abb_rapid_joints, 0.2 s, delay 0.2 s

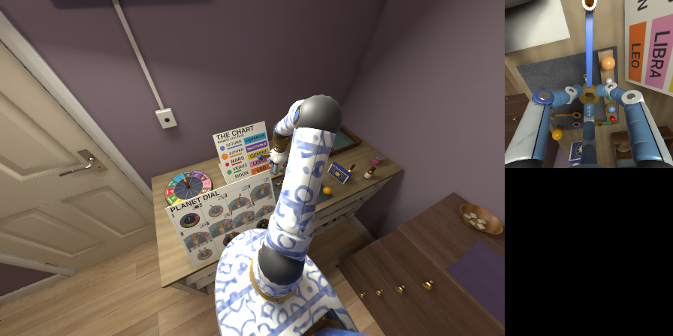R joints 51 35 18 104 -15 43 22, 431 -274 143, 0 0 -100, 69 -72 0, 22, tips 0 -18 146, 17 10 146, -17 10 146. Torso joints 588. Base. Camera 7 112 809, 56 -33 -76, -50 -87 0
MoveAbsJ [50.7,34.7,18.3,104.4,-15.0,43.1,22.0], vmax, fine, tool0;
g_MoveTo 22.3;
Set_thumb [0.0,-18.4,145.7];
Set_index [16.7,9.9,146.2];
Set_middle [-16.8,10.1,145.7];
Set_torso [588.3];
Set_base [0.0,0.0,0.0];

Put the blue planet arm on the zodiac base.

MoveAbsJ [37.4,32.9,16.4,99.3,-11.3,49.6,41.9], vmax, fine, tool0;
g_MoveTo 7.3;
Set_thumb [0.0,6.7,131.3];
Set_index [-13.3,-9.1,123.2];
Set_middle [13.9,-7.8,123.7];
Set_base [0.0,0.1,0.0];
